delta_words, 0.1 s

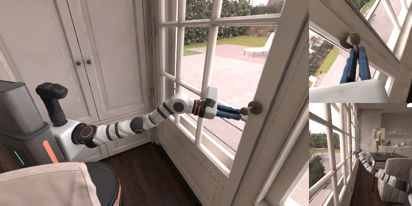R 286 300 434, 95 11 -30, -32 47 -82, 12. Camera 1211, -2 48 88, 100 4 0

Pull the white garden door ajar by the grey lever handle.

R left 23 down 1 near 8 cw 1 tipleft 5 close 11
